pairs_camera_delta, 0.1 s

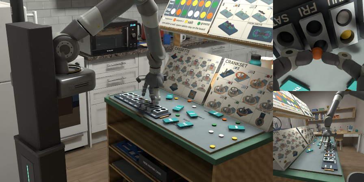R 92 56 1862, -3 90 44, -23 -43 87, 13, tips 0 -22 158, 30 101 173, 0 15 160, -30 100 174. Base. Camera 702, 0 -95 -32

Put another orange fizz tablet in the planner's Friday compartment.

position x=-11 y=+1 z=+6 rotation rx=+0.1 ry=-0.2 rz=+0.2 grip=-13 thumb thumb_x=+0 thumb_y=+4 thumb_z=-2 index index_x=+0 index_y=-1 index_z=+0 middle middle_x=+0 middle_y=-6 middle_z=-3 ring ring_x=+0 ring_y=+0 ring_z=+0
